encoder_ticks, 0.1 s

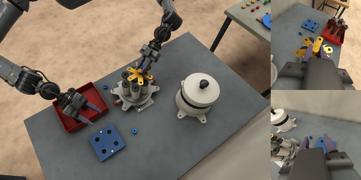R joints 21 68 -28 107 -31 -10 72, 597 -336 272, 76 38 -52, 45 -89 0, 52. L joints 41 31 -44 98 -61 -6 48, 511 -8 237, 16 -80 -58, -98 -19 0, 25. Torso joints 485. Base. Camera 913 -360 994, -38 30 -88, 63 78 -1
2288,2822,1725,3261,1701,1931,2862,52,2518,2398,1544,3159,1349,1974,2592,25,485,0,0,2048

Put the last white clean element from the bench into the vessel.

2289,2824,1727,3261,1700,1929,2865,52,2508,2370,1522,3147,1368,1955,2575,0,485,0,0,2048
